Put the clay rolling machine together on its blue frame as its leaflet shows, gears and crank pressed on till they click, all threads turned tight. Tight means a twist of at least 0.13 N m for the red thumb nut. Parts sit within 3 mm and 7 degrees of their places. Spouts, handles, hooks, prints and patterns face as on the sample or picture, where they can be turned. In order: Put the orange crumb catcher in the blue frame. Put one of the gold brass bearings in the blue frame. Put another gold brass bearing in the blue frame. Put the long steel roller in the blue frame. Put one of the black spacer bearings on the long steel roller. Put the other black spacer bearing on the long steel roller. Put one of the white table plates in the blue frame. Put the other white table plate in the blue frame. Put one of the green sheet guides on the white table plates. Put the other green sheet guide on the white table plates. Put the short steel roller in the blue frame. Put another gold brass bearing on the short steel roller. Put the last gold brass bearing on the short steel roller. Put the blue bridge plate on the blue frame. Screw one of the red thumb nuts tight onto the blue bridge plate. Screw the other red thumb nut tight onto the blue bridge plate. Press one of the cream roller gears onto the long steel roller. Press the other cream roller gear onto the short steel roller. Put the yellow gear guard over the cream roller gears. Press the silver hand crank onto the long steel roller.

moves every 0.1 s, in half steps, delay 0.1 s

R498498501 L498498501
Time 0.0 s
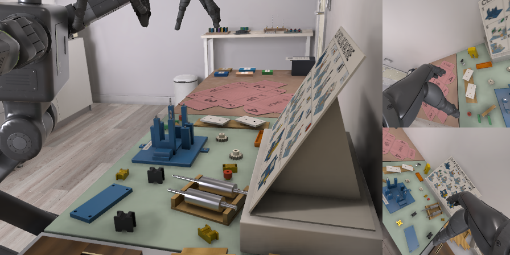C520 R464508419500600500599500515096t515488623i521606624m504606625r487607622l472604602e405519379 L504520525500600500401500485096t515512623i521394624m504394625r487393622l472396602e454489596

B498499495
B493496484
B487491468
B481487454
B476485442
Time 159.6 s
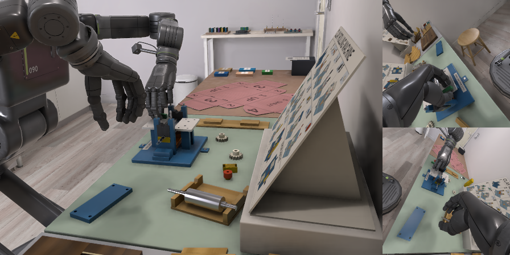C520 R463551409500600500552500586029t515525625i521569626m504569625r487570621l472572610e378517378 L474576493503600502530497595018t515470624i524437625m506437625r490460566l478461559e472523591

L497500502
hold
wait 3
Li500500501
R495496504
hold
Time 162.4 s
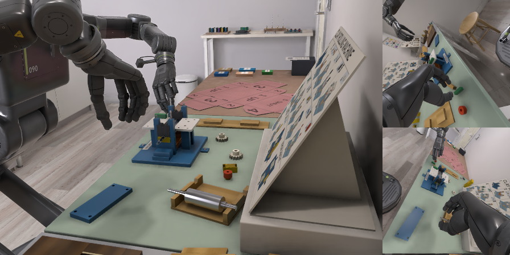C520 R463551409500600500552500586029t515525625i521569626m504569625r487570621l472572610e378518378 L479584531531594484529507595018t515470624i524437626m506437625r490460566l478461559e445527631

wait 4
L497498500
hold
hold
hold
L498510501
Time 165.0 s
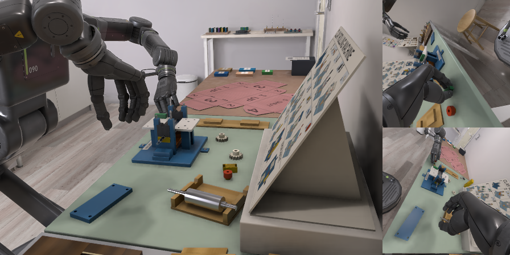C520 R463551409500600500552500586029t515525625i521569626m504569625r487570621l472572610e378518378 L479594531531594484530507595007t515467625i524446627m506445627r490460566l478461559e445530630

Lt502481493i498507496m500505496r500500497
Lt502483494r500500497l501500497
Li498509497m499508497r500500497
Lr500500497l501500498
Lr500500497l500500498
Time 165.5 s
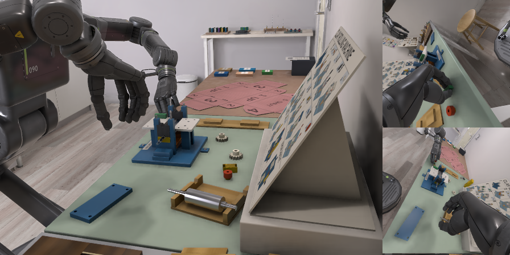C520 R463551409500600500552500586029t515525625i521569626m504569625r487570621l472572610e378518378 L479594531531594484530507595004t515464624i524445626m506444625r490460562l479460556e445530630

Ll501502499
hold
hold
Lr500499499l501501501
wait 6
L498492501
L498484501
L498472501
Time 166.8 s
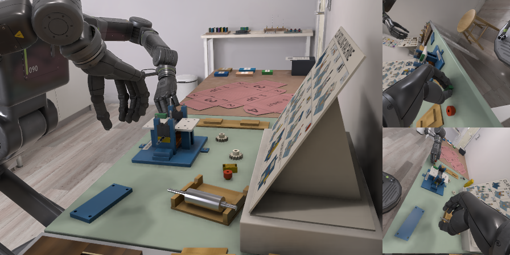C520 R463551409500600500552500586029t515525625i521569626m504569625r487570621l472572610e378518378 L479593531531594484530507595004t515464624i523445626m506444625r490460559l480463555e445530630

L498462501
L499444498e500476503
L498426494
L494416482
L490416465
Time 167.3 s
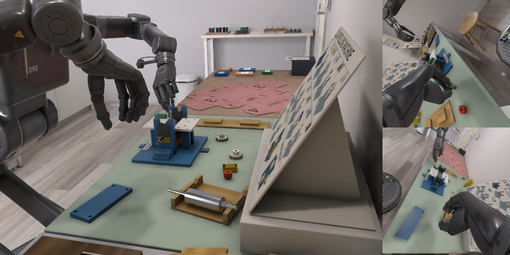C520 R463551409500600500552500586029t515525625i521569626m504569625r487570621l472572610e378518378 L479579530531594484530507595004t515464624i523445626m506444625r490460559l480463555e445525630

L487426444
L484440428
L483454417
L481464411500498500500e563478425
L481472411
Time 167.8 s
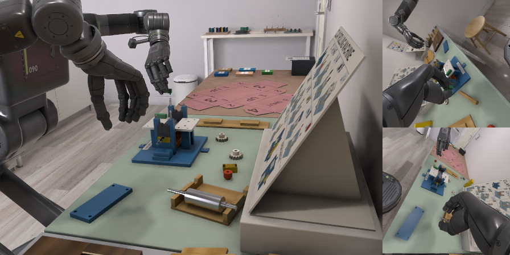C520 R463551409500600500552500586029t515525625i521569626m504569625r487570621l472572610e378518378 L476563512531594484530506595004t515464624i523445626m506444625r490460559l480463555e460520616

L480480409
L480488406
L480496409
L480512414e533500413
L482530422
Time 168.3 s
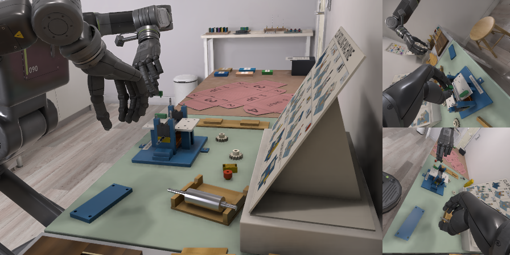C520 R463551409500600500551500586029t515525625i521569626m504569625r487570621l472572610e378518378 L471560486531594485529506595004t515464624i523445626m506444625r490460559l480463555e473518591

L489546450
L494554479
L498546497
L498532504
L498516504
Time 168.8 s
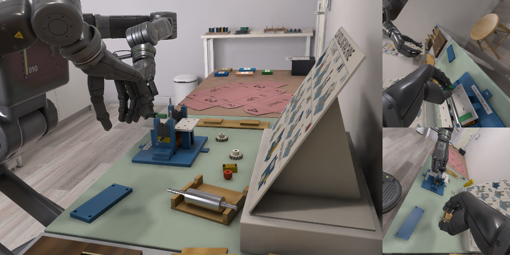C520 R463551409500600500552500586029t515525625i521569626m504569625r487570621l472572610e378518378 L469572476531594485529506595004t515464624i523445626m506444625r490460559l480463555e474525583

hold
L500498503
hold
hold
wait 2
L500498503
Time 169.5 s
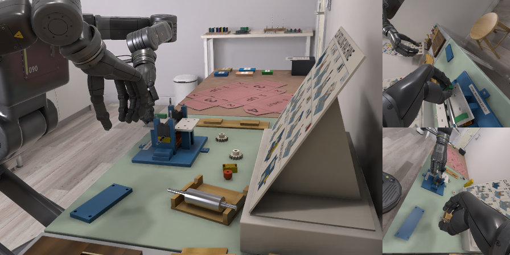C520 R463551409500600500552500586029t515525625i521569626m504569625r487570621l472572610e378518378 L469573477531594484529506595004t515464624i523445626m506444625r490460559l480463555e474525584

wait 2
L497502502500498497500
L494506502502496496500
L494508502500496497500
L497508502
L500504503500500500500
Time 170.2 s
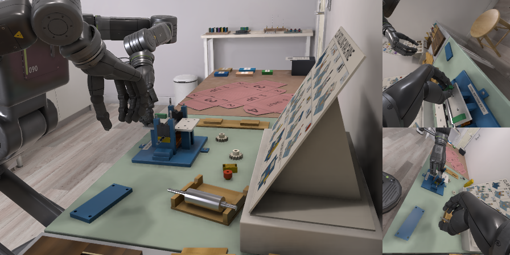C520 R463551409500600500552500586029t515525625i521569626m504569625r487570621l472572610e378518378 L469575477533593486527505596004t515464624i523445626m506444625r490460559l480463555e474527583

hold
hold
hold
L498502501
L498504501
hold
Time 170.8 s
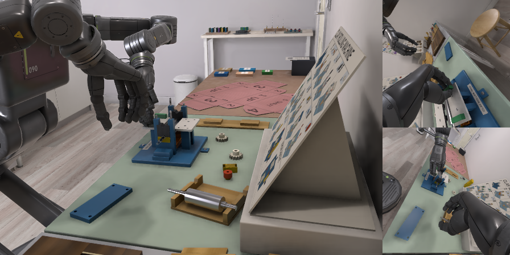C520 R463551409500600500552500586029t515525625i521569626m504569625r487570621l472572610e378518378 L469576477533593486527505596004t515464624i523445626m506444625r490460559l480463555e474527583

hold
Lt501488496i499507497m500506497
Lt500496499i500502499m500502499
Lt500501500i500499500m500499500
L498500504t500501500i500498500m500499500
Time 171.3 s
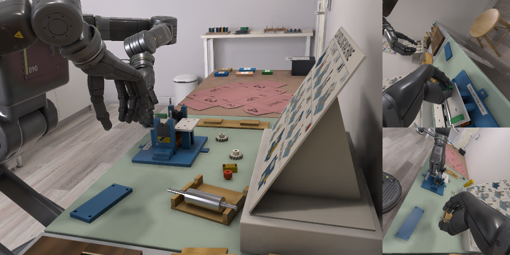C520 R463551409500600500552500586029t515525625i521569626m504569625r487570621l472572610e378518378 L469576476533593486527505596005t515464624i524444626m506443626r490460559l480463555e474527583

Lt500502500i499498500m500498500
Lt500502500i500497500m500498500
Lt501506500i500493500m500494500r500500501l500500501
Lt501508501i500492500r500500503l499499502
Lt501508501i500495500r500500504
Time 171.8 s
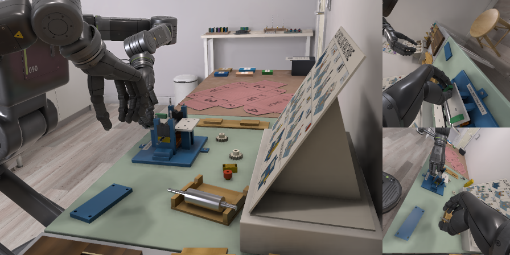C520 R463551409500600500552500586029t515525625i521569626m504569625r487570621l472572610e378518378 L469576477533593486527505596013t514467624i524439626m506438626r491460560l480463556e474527583

Lt501507501i500499500r500500504l500499502
Ll500499502
Lt502505501r500500502
Lr499500502
Lt502505501
L500500503l500500501
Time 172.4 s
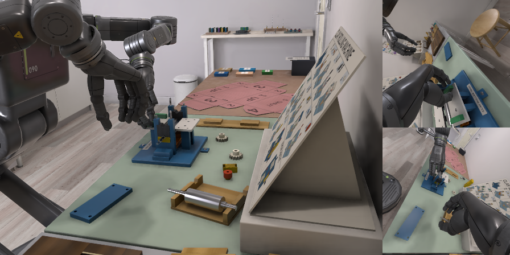C520 R463551409500600500552500586029t515525625i521569626m504569625r487570621l472572610e378518378 L468576477533593486527505596020t514471624i523436626m506436626r490460566l478461559e474527583

hold
Rt500496500i501505501m500502500r500499500
Rt500485502i501517502m500512502r501489495l501494498 Lt502505501
Rt500473501i502525501m501525502r502472475l505476488
Rt500469498i502530497m502532500r502473458l507467469
Rt500477496m502525498r502484455l505476459
Rt500488497r501496473l502490466 Lt503505501
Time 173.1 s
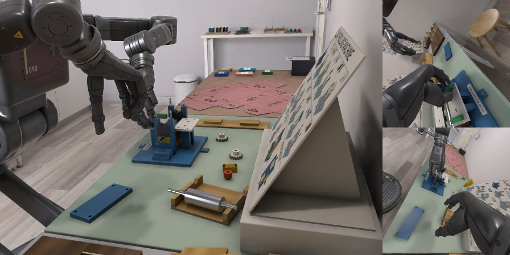C520 R463551409500600500552500586088t515496625i523599626m505597627r489540588l479542588e378518378 L469576477533593486527505596020t515471624i523436626m506436626r490460566l478461560e474527583

Rm501505499l500499483
Rr500500498
Rr500500498l501500498
R501496502t500504501i500492501m500497500r500501496l500501496 L500496503
R508494501t500509501i500487501m500491499 L498482504
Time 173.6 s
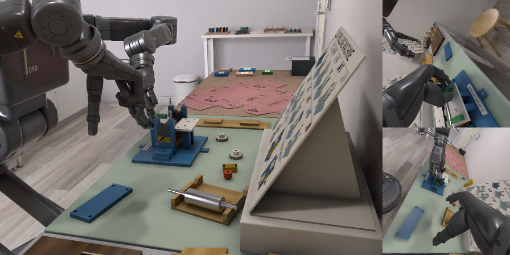C520 R463551409500600500552500586096t515489623i523603625m506605626r490540568l479538562e378518378 L469576477533593486527505596022t516473624i523436626m506436626r490460566l478461560e474527583

R520496500t500511501i500485501m500489500l500501498 L500466503
R539514498t500513500i500488500m500488500 L500452503t499497500e502466499
R555534495502500499500t500512500i500488500m500488500 L501446507498496501500t498495500
R565546492t500513500i500488500m500488500e556510517 L505448519498486504500
R567552491t500514500i500490500m500488500e562512520 L507454535499478508500t499497500
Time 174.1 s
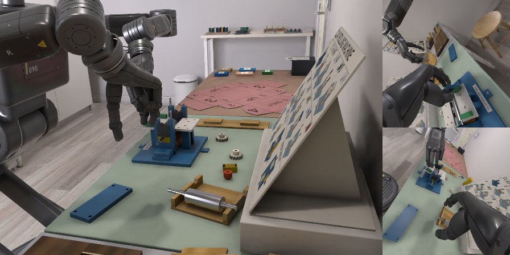C520 R475558407500600501551499586062t515507624i523581625m506587625r490540566l479539560e389519381 L469564479532594487523506597021t516472625i523436626m506436626r490460566l478461560e474520585

R569554491500500497500t500511500i500495500m500489500e565518525 L510464548499472511500
R571558493t500503500i500497500m500495500 L513474556499466511500
R569556491t500502500m500496500 L513480556499464511500
R565554492500500497500t500502500i500497500 L512484554499464511500
R558550493t500499500i501500500m500499500 L513488556499464511500
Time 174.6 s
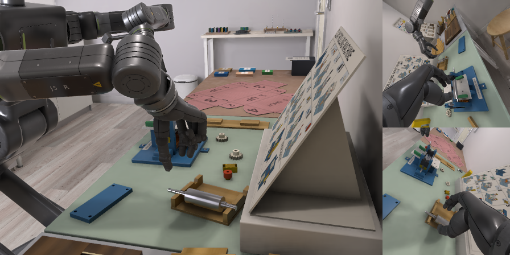C520 R494573405501600503551497586044t515517624i523575625m506576625r490540566l479539560e408525390 L472558493525597494491508599019t516470625i523436626m506436626r490460566l478461560e470517597

R549544494t500503500i500499500m500498500 L513490556499464511500
R533534497t500501500i500501500m500499500 L513490556497464512500
R517524499 L513492556498466514500
L513494556500466513500
R498500501 L513496556499464511500e476490537
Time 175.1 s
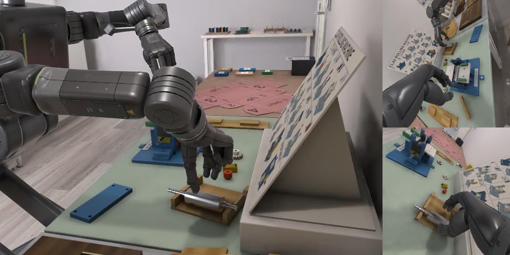C520 R502582404502600503551497586042t515518624i523575625m506575625r490540566l479539560e418529398 L476556508514599499458507590019t516470625i523436626m506436626r490460566l478461560e464517609

L513498556499464511500e476494537
L512502554499466511500e476502534
L513510556500466513500e474506535
L514520553499468511500e473508534
R498498501 L509538544499474508500
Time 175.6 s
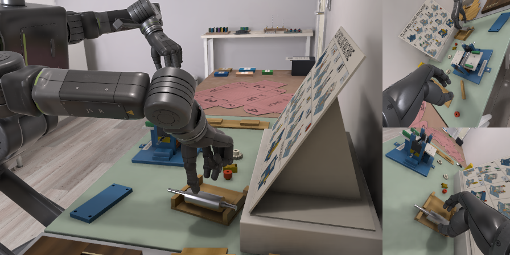C520 R502582404502600502551497586042t515518624i523575625m506575625r490540566l479539560e418529398 L479559523503600500430502572019t516470625i523436626m506436626r490460566l478461560e457517620

L505548529499482506500
L503544513500490503500
L500532503
L498516501
hold
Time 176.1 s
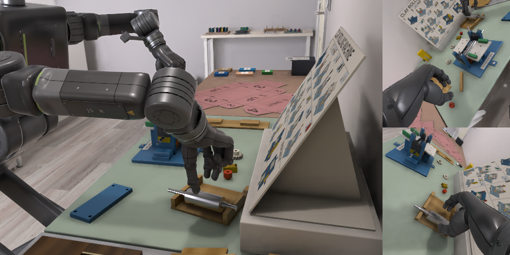C520 R502582404502600502551497586042t515518624i523575625m506575625r490540566l479539560e418530398 L480569527500600500424500565019t516470625i523436626m506436626r490460566l478461560e454521622

hold
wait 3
R497498500 L498498497
hold
hold
hold
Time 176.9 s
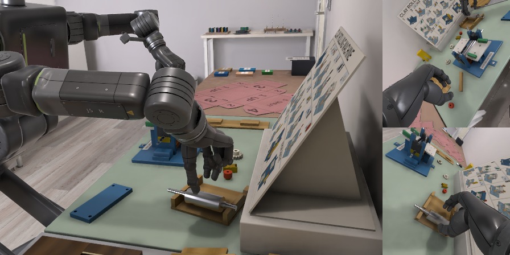C520 R502582404502600502551497586042t515518624i523575625m506575625r490540566l479539560e418530398 L480569526501600500424500565019t516470625i523436626m506436626r490460566l478461560e455521622

R498512501
R498524501502500499500
R498532501
R497530500
R497528500
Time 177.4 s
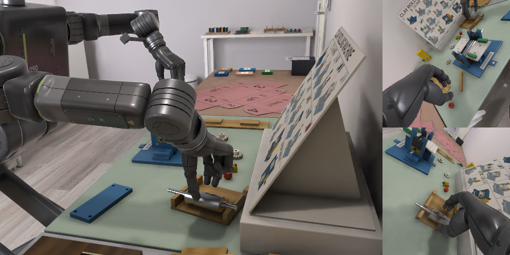C520 R502588404502600503551496586042t515518624i523575625m506575625r490540566l479539560e418533399 L480569526501600500424500565019t516470625i523436626m506436626r490460566l478461560e455522622

R498522501
R498512501
hold
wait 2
Rt500505500i500495500m500495500
hold
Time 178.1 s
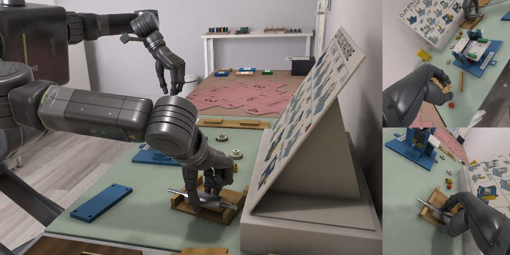C520 R502592404502600503551496586042t515518624i523575625m506575625r490540566l479539560e419535400 L480569526501600500424500565019t516470625i523436626m506436626r490460566l478461560e455521622

Ri500495500m500495500
Rt500504500i500495500m500495500
Rt500504500i500495500m500495500
Rt500504500i500495500m500495500
Rt500499500i500497500m500499500
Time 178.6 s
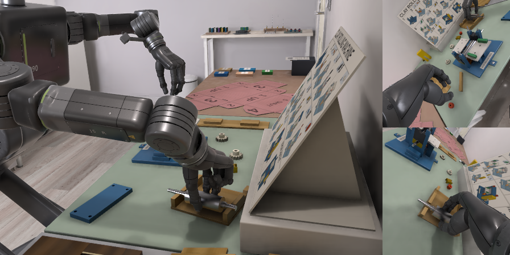C520 R502592404502600503551496586028t515524625i524567626m506567626r490540566l479539560e419535400 L480569526501600500424500565019t516470625i523436626m506436626r490460566l478461560e455521622

Rt501516496i499493498m500493497r500500499l500500499
Rt503532489i498486495m499486494r500500497l500500497
Rt505543480i497480492m499480490
Rt505541481r500500497
Rt505541481i498478492m499479491r500500497l501501498
Rl501501498
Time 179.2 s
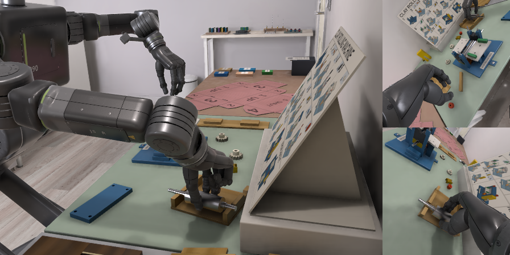C520 R502592403502600503551496586023t515527624i523566625m506566625r490540563l479539557e419535400 L480569526501600500424500565019t516470625i523436626m506436626r490460566l478461560e455521622

Rr500500497l501501498
Rr500500497l500500498
Rm500480490l502497501
hold
hold
hold
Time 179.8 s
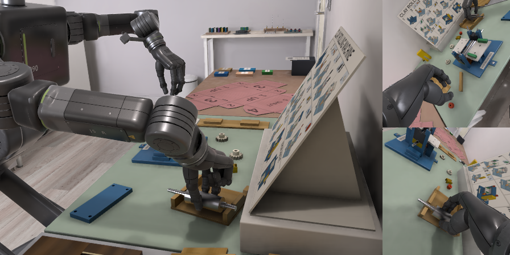C520 R502592403502600503551496586023t516527624i525565625m506565625r491540559l480537556e419535400 L480569526501600500424500565019t516470625i523436626m506436626r490460566l478461560e455521622

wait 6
R498490501
R498482501e502484499
R498466501500500500500
R498454504500498500500
R494446515500490500500
